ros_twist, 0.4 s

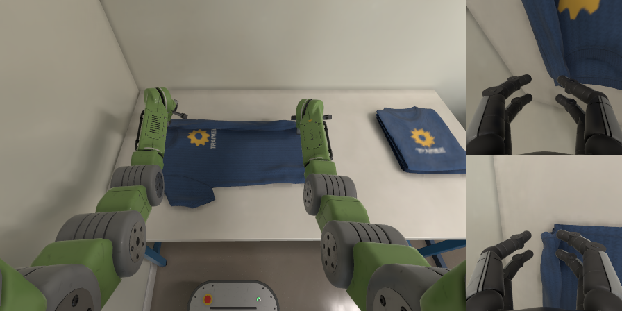R 771 -297 71, 57 -21 -79, -81 0 -59, 39, tips 18 -28 147, 18 28 147, -18 28 147, -18 -28 147. L 789 277 98, 57 16 -80, -79 37 -49, 41, tips 18 29 147, 18 -29 147, -18 -28 147, -18 28 147. Base. Head 0 56. Camera 107 0 786, 56 0 -83, 0 -100 0

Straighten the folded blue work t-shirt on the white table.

right_twist: {linear: {x: -0.017, y: 0.000, z: 0.046}, angular: {x: 0.00, y: 0.00, z: 0.00}}
right_gripper: {position: 0.050}
right_thumb: {thumb_x: 0.000, thumb_y: -0.009, thumb_z: 0.000}
right_index: {index_x: 0.000, index_y: 0.010, index_z: 0.000}
right_middle: {middle_x: 0.000, middle_y: 0.010, middle_z: 0.000}
right_ring: {ring_x: 0.000, ring_y: -0.010, ring_z: 0.000}
left_twist: {linear: {x: -0.022, y: -0.001, z: 0.050}, angular: {x: 0.23, y: 0.17, z: -0.46}}
left_gripper: {position: 0.050}
left_thumb: {thumb_x: 0.000, thumb_y: 0.007, thumb_z: 0.000}
left_index: {index_x: 0.000, index_y: -0.007, index_z: 0.000}
left_middle: {middle_x: 0.000, middle_y: -0.009, middle_z: 0.000}
left_ring: {ring_x: 0.000, ring_y: 0.008, ring_z: 0.000}
cmd_vel: {linear: {x: 0.000, y: 0.000}, angular: {z: 0.000}}
head: {pan: 0.00, tilt: 0.00}
